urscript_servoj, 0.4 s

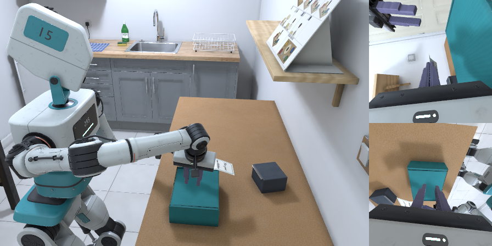R joints 114 26 -116 65 -43 78 -55, 560 -114 1001, -6 38 -92, -99 6 9, 30. L joints 13 6 -15 111 -145 36 69, 607 40 975, 83 -55 -2, -2 1 -100, 0. Torso joints 311. Base. Camera 619 -949 1673, -9 88 -47, 99 11 0
servoj([1.9973, 0.4502, -2.0212, 1.1263, -0.7513, 1.3686, -0.9644]) # right
rq_move(195) # right
servoj([0.2342, 0.1015, -0.2696, 1.9325, -2.5292, 0.6222, 1.2120]) # left
rq_move(255) # left
set_torso([0.311])
set_base([0.000, 0.000, 0.0000])

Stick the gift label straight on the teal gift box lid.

servoj([2.0181, 0.2403, -2.0710, 0.9791, -0.8449, 1.4555, -0.9440]) # right
rq_move(201) # right
servoj([0.1032, 0.0823, -0.3019, 2.0821, -2.5711, 0.6553, 1.2068]) # left
